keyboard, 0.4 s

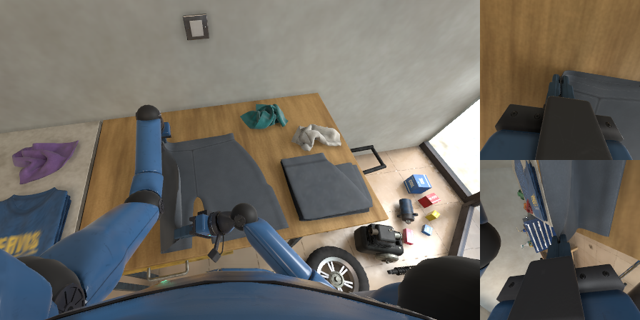R -187 684 168, -89 45 -10, 44 89 8, 4. L -334 735 578, -14 94 30, 98 8 18, 7. Base. Head 0 57. Camera 1599, 0 84 54, 100 0 0

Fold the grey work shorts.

R> d30 r14 w5 i1 e2 l2 x4 L> d26 r19 w5 i3 j3
